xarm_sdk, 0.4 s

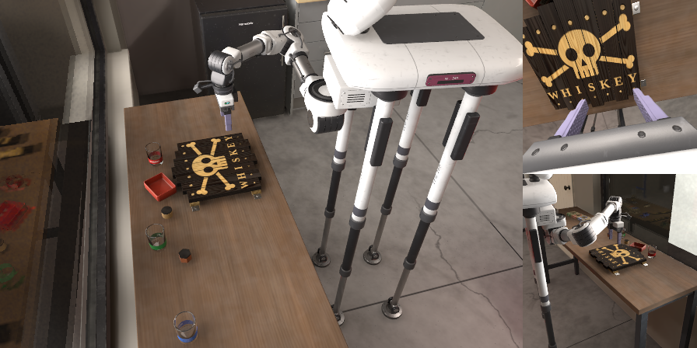R 573 -89 171, -1 0 -100, 16 -99 0, 80. Base. Camera 568 1154 1073, -7 -72 -69, -100 10 0
arm.set_servo_cartesian([573.3, -88.5, 171.3, -179.9, 0.6, 9.3])
arm.set_gripper_position(622)
base.move(0.0, 0.0, 0.0)

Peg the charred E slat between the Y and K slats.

finish()
